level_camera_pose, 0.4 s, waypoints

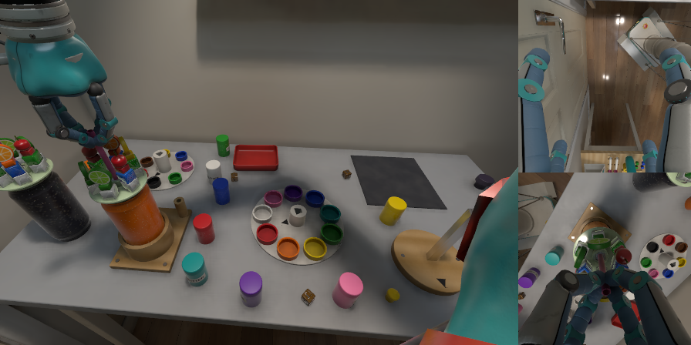R -227 179 271, -10 99 5, 23 -3 97, 2, tips 0 -7 122, 8 0 122, 0 9 122, -8 0 122. L -407 -145 -29, 0 100 0, 74 0 67, 126, tips 0 73 123, 73 0 123, 0 -73 123, -73 0 123. Base. Head -42 42. Camera 451, 0 67 74, 100 0 0
R443545318490599505523497597002t500500500i500500500m500500500r500500500 L398464243500600500574500567126t500500500i500500500m500500500r500500500 B500500500 E500500

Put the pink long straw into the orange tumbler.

R443548318490599505523497597000t500512492i483500489m500483489r517500489 E500499
